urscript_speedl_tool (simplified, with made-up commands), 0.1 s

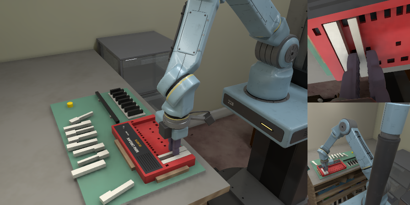R 59 468 566, 0 100 1, -46 -1 89, 10. Base. Camera 514, 0 49 87, 100 0 0

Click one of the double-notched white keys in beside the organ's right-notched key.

speedl(in_tool([0.000, 0.000, 0.000, 0.00, 0.00, 0.00]), a=5)
rq_move(177)
set_base([0.000, 0.000, 0.00])
